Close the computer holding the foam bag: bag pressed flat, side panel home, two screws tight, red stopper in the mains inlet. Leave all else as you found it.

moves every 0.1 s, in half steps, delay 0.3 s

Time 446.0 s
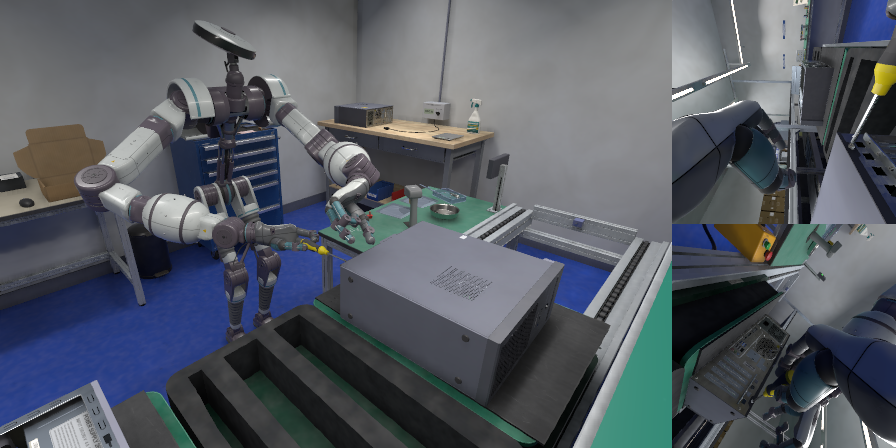C524 R480621489572490431569509572014t521540653i534573654m508575654e316592531 L516594449539547421576532556024t521473653i522411655m509446593e488580614

R497466497517494516500
R498462492516496514500
R499470494514496513500
R499476494512496513500e509422479
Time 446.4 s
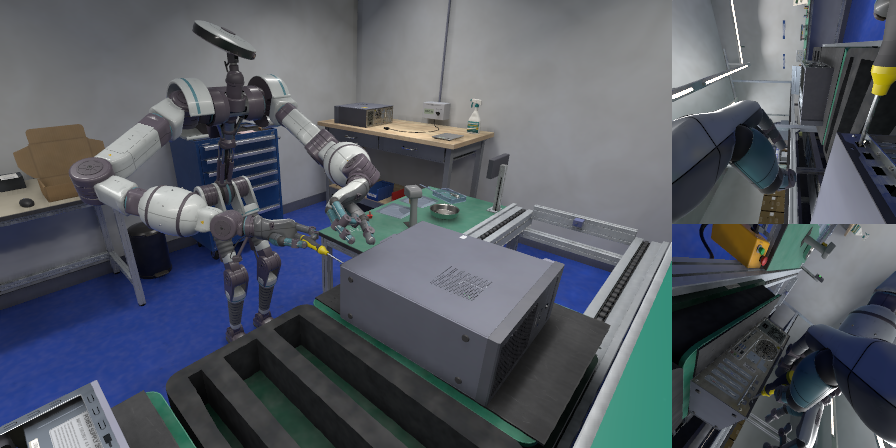C524 R480617489574502433567509574014t521540653i534573654m508575654e315581527 L516594449539547421576532557024t521473653i522411655m509446593e488580614

R500472492511496512500e511416481
R503476495511496512500e518416483
R502474493511496512500e521410484
R500478494511496512500e518422489
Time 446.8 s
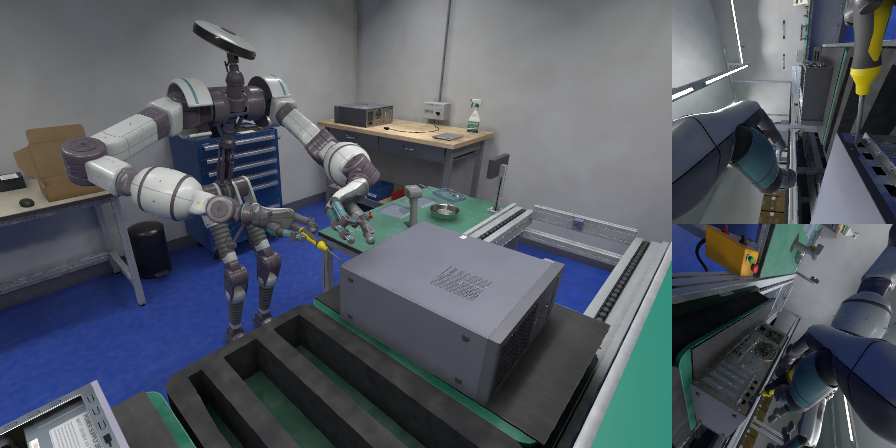C524 R479612487575514436564508576014t521540653i534573654m508575654e316565523 L516594449539547421576532557024t521473653i522411655m509446593e488580614

R499486494508498508500e515444494
R501490496505500505500e510464498
R500498498503500503500e506482499
hold
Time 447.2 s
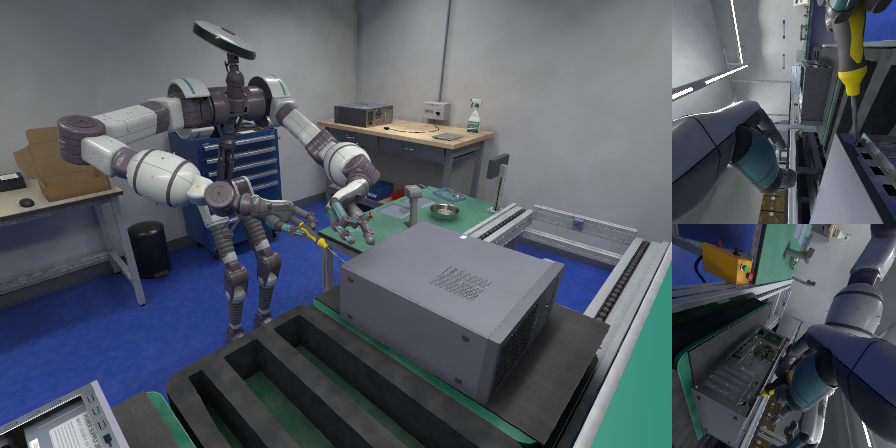C524 R479608486575523438562506578014t521540653i534573654m508575654e320550521 L516594449539547421576532556024t521473653i522411655m509446593e488580614

R500498500
hold
hold
hold
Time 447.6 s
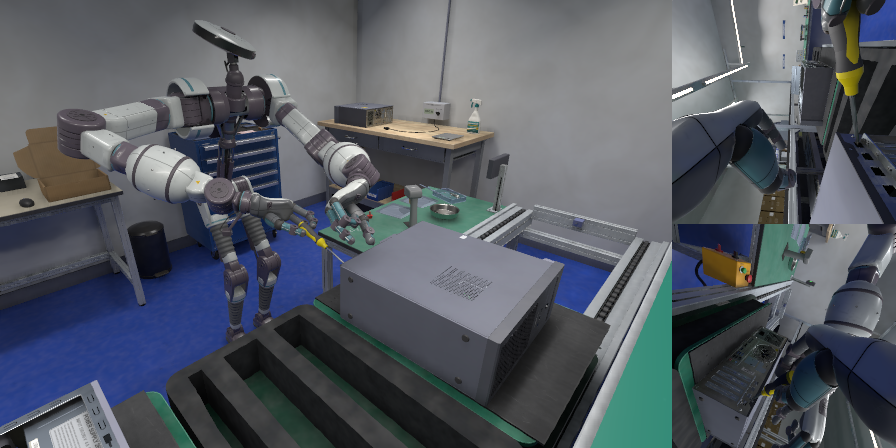C524 R479608486575525439562506578014t521540653i534573654m508575654e320548521 L516594449539547421576532556024t521473653i522411655m509446593e488580614

hold
R497498503 L498498499501498498500
R492496508 L495494495503496497500e511490501
R485492512 L492490494505494497500e513480501
R483492515500500498500 L490492494505494497500e510476499
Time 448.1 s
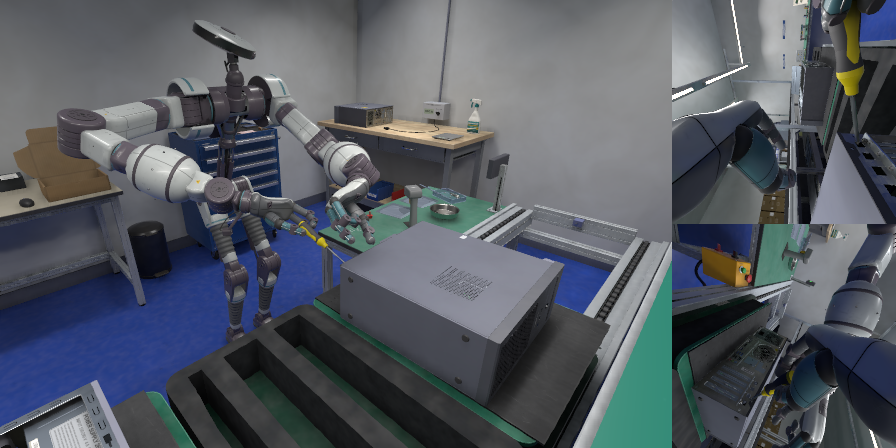C524 R479607486575525439562506578014t521540653i534573654m508575654e320548521 L516594449540547422576531557024t521473653i522411655m509446593e488580614

R491494515501502496500 L490490494505494495500e508474498
R499504513503506495500 L491494496505494495500e506478499
R503508512502508493500 L495498495505494497500e506480499
R505504513502508493500 L497494495503496497500
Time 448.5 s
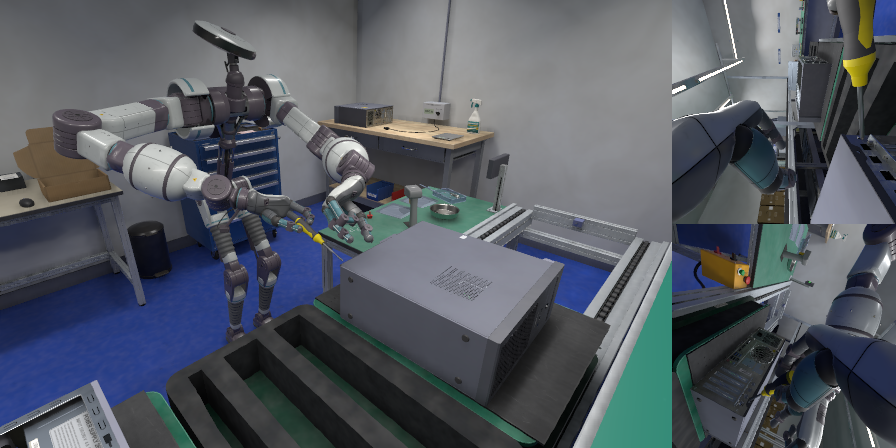C524 R476606489575524438562505578014t521540653i534573654m508575654e316550522 L515592448545548425574527561024t521473653i522411655m509446593e490575614

R505506513500508494500 L495498497503496497500
R504502509500508492500 L495494497
R500506508500506494500 L495494497503498497500
R502504508500506494500 L496498499e501482498
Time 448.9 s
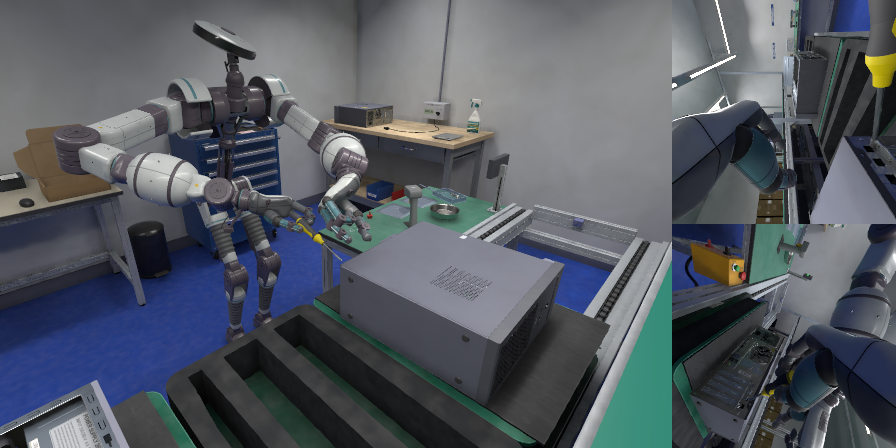C524 R478607491572523434567502574014t521540653i534573654m508575654e313564524 L514592447549549428572523565024t521473653i522411655m509446593e491572613

R504502507500506494500 L495496497502496500500
R504508509502508493500 L500498498502496500500
R507506513502510491500 L497496497503498497500
R506508515501512489500 L495494497503498497500
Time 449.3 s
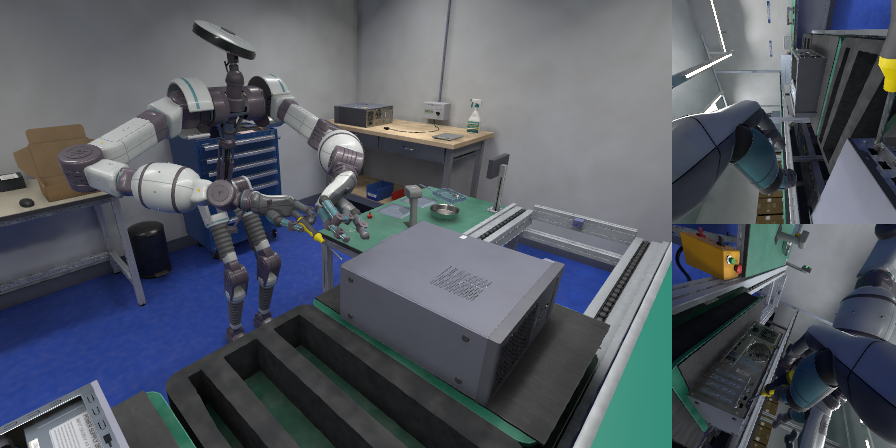C524 R478608493569521431571498571014t521540653i534573654m508575654e311578528 L513591447551550430571521567024t521473653i522411655m509446593e491569613

R506508515501514489500 L495496497503496497500e501480496
R505508513501514489500 L495498497e501480496
R513508519501518487500m500492497e531624564 L497494497501496498500
R521512526502526483500e552650588 L495494497503496497500
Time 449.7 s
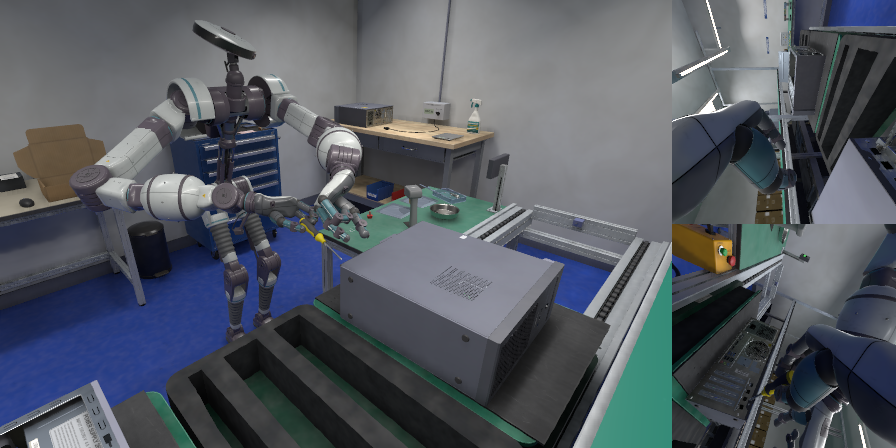C524 R479609495565518427575492565014t521540653i534573654m508575654e312598535 L512590446553550432570519569024t521473653i522411655m509446593e491566612

R526516530503530481500e570666610 L495496497503496497500
R530512529503532479500e585658623 Le499486496
R535510530503534479500e599640629
R537506530503534479500e611622634
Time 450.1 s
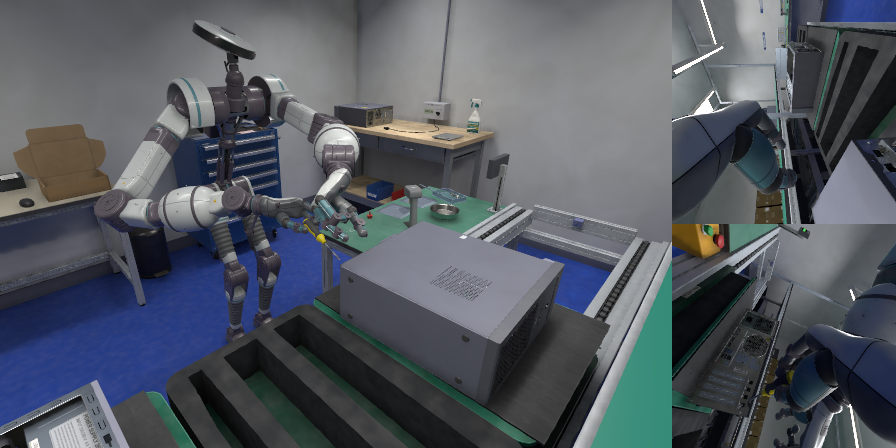C524 R482611499555514417583483552014t521540653i534573654m508575654e321625551 L511589445556551434569516571024t521473653i522411655m509446593e490563611

R540506527503534479500e620604638
R544504526503534481500e629584640
R547500523501534481500e635566641
R549498520501532481500e641546639
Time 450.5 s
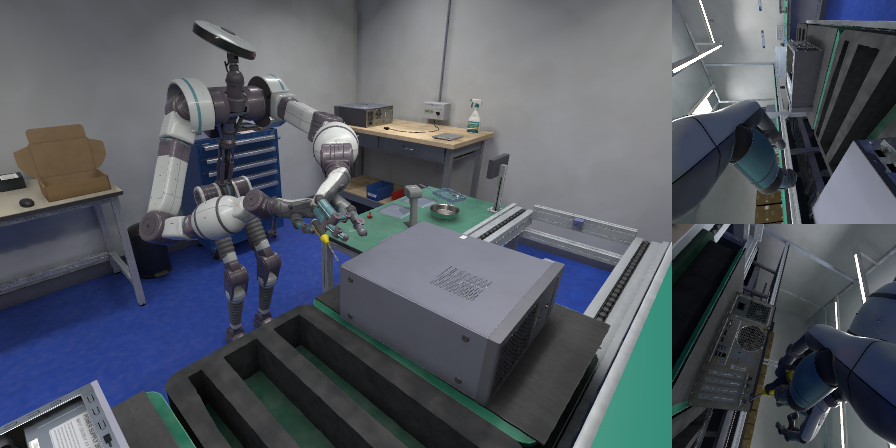C524 R488613503536510407590468531014t521540653i534573654m508575654e342650577 L511589445556551434569516571024t521473653i522411655m509446593e490562611

R550498518504532483500e645528636
R553492515503534481500e649508631
R559490512503536479500e648488610
R564486508503538481500e635472568
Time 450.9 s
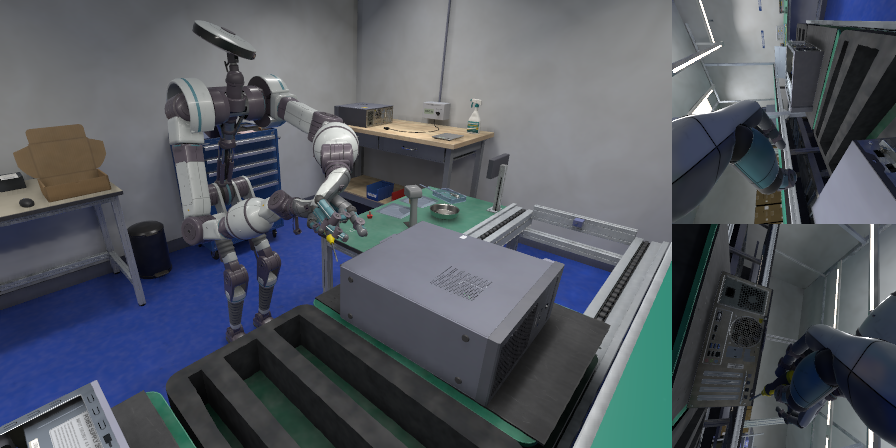C524 R495614506514510401590456508014t521540653i534573654m508575654e369660604 L511589445556551434569516571024t521473653i522411655m509446593e490561611

R567480503507538486500e614458510
R567476495508538490500e598450464
R563472488507534494500e592444447
R559474487509530496500e588440450
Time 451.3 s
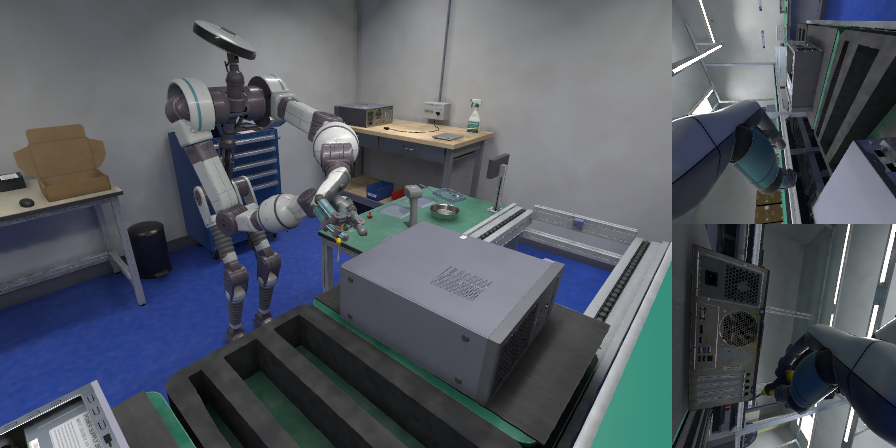C524 R505614506488514402582446482014t521540653i534573654m508575654e396656618 L512589446556551434569516571024t521473653i522411655m509446593e490561611

R552472487510526498500e580438450
R544472485510524498500e570438451
R535478485509520496500e558442454
R531482484509518496500e549444458
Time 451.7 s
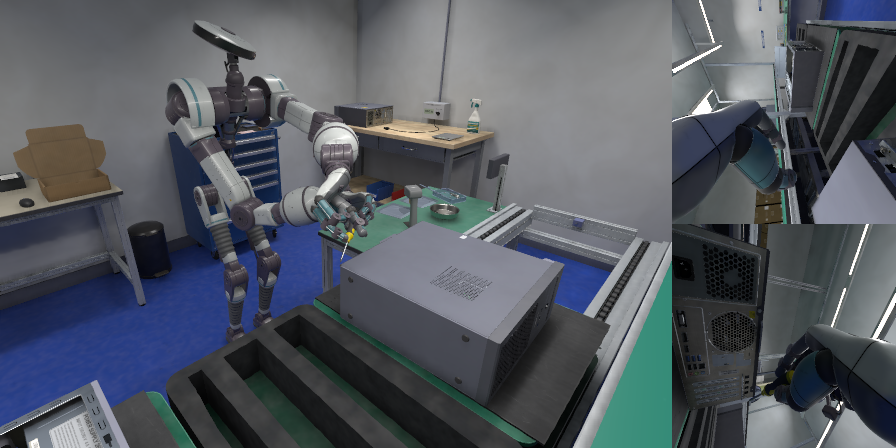C524 R516609503466521408573445460014t521540653i534573654m508575654e413644607 L511589445556550434569516571024t521473653i522411655m509446593e490561611

R523486484509514496500e540452465
R517488487507510496500e531462476
R509492494e517480487
R504494499502502500500
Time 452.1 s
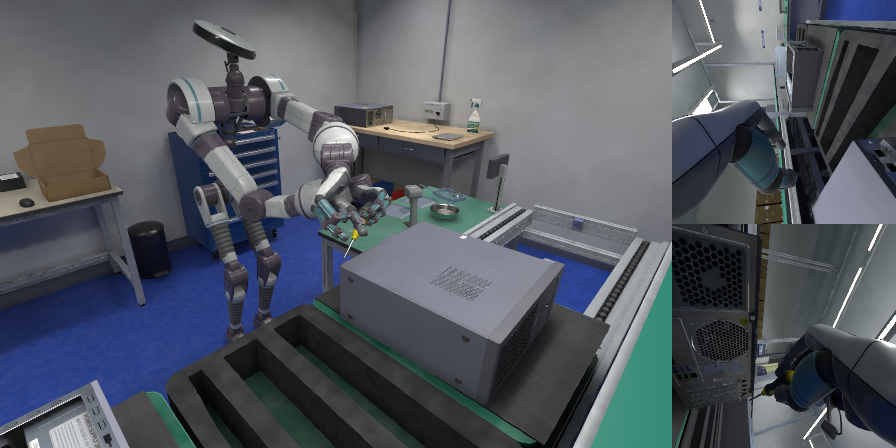C524 R521606500454527415565446447014t521540653i534573654m508575654e424632598 L511589445556551434569516571024t521473653i522411655m509446593e490561611

hold
hold
hold
hold
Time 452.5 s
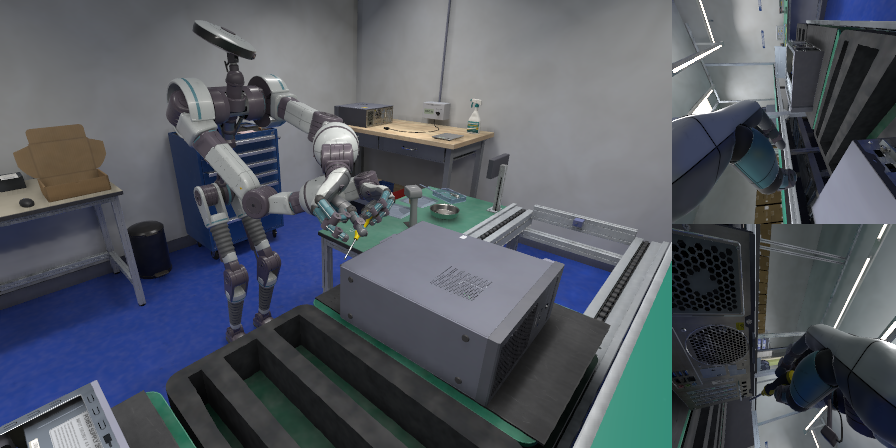C524 R522605500452529417563446444014t521540653i534573654m508575654e427629597 L511589445556551434569516571024t521473653i522411655m509446593e490561611

hold
R501502498498500500500e497498488
R504506493e496494478
R509510487499500502500e497488474
R511512485497500503500m500491496e501486473
R510512483e499484473
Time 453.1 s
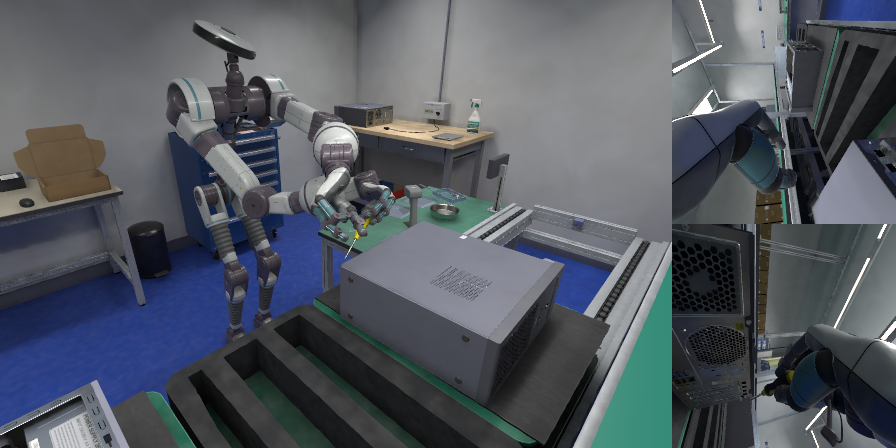C524 R523606499452529417564446445014t521540653i534573654m508575654e426629595 L511589445556550434569516571024t521473653i522411655m509446593e490561611

R506514482498500500500e500486475
R504506484498500500500e498488476
R498508486e495492479
R498506490e493494479
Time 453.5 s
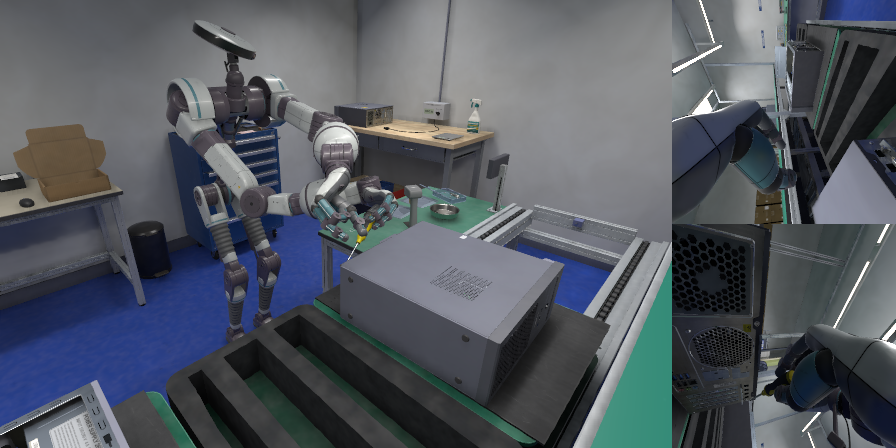C524 R525608496452526417564446446014t521540653i534573654m508575654e426625589 L511589445556551434569516571024t521473653i522411655m509446593e490561611

R498500492e495494481
Re497498488
hold
hold
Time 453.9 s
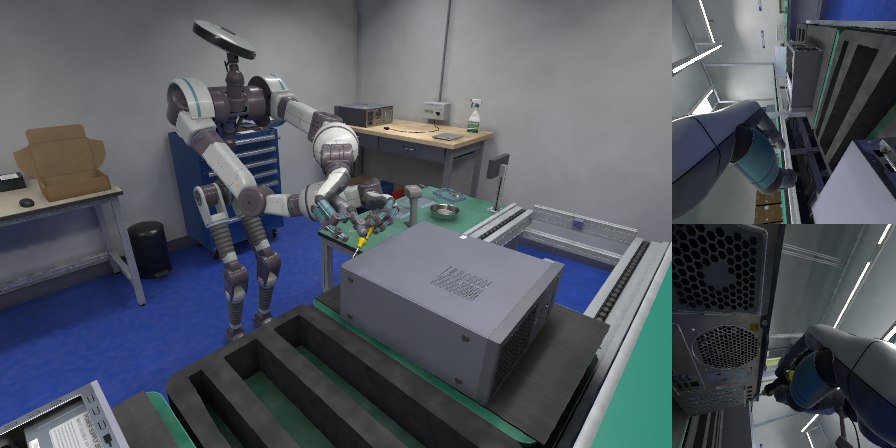C524 R525609493451525416564446446014t521540653i534573654m508575654e425624585 L511588445556550434569516571024t521473653i522411655m509446593e490561611

hold
hold
hold
hold
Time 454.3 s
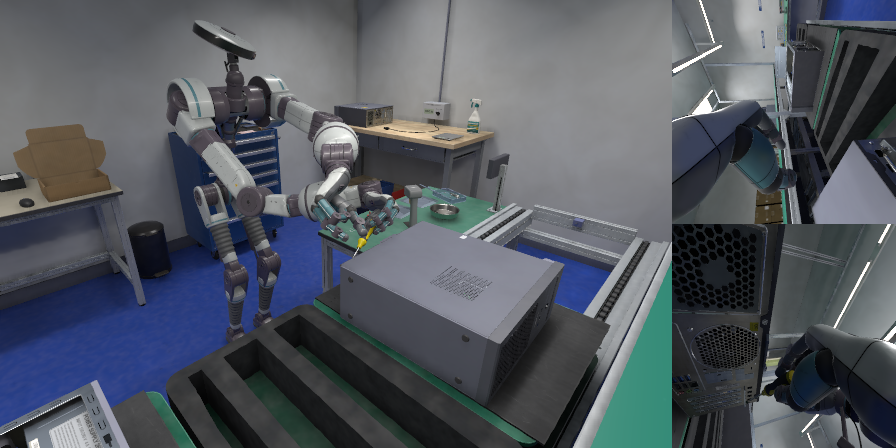C524 R525610493451526416564446446014t521540653i534573654m508575654e424624584 L511589445556551434569516571024t521473653i522411655m509446593e490561611

R500502500
R499504502e497496488
R499504502e494494483
R500502500e496494483
R500502502e499496490
hold
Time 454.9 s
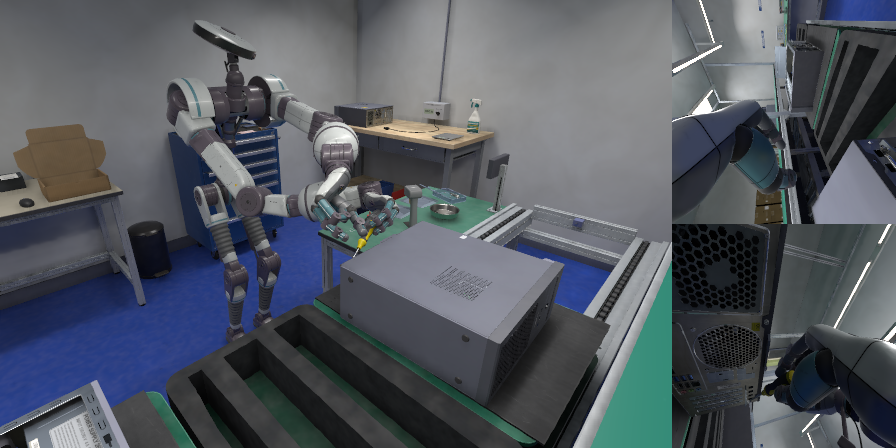C524 R524610493451525416564446446014t521540653i534573654m508575654e423623583 L511588445556550434569516571024t521473653i522411655m509446593e490561611

hold
R500500500
hold
hold
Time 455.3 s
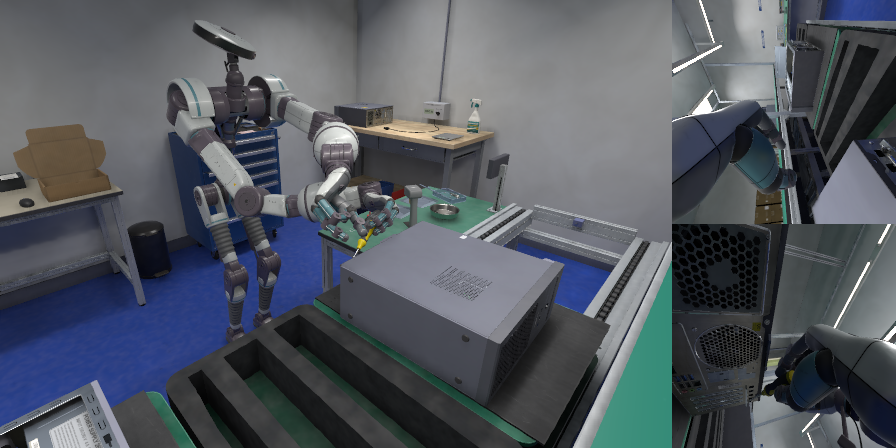C524 R525611493451526416564446446014t521540653i534573654m508575654e423623581 L511589445556551434569516571024t521473653i522411655m509446593e490561611

hold
R500500498
R497500497e497494486
R497502495e493492479
R497502495e495492481
R497504497e496494483
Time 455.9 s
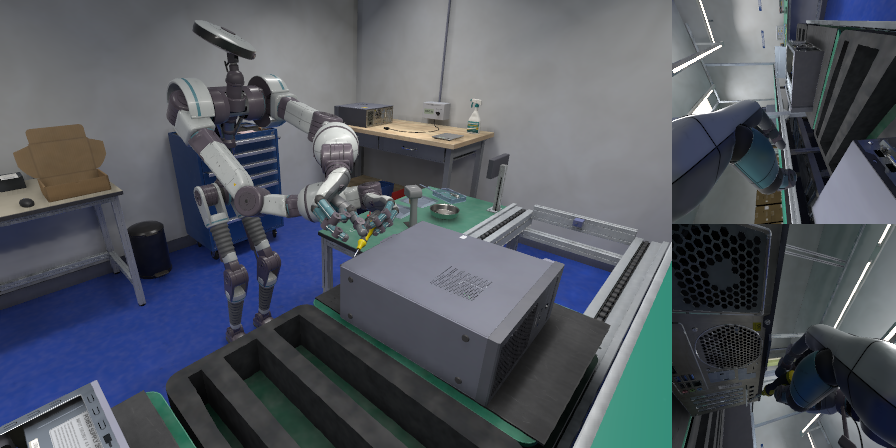C524 R524611493451526416564446446014t521540653i534573654m508575654e423623580 L511589445556551434569516571024t521473653i522411655m509446593e490561611

R497500497e496492483
R499500496e496492485
R499500496e498492486
Re498494490
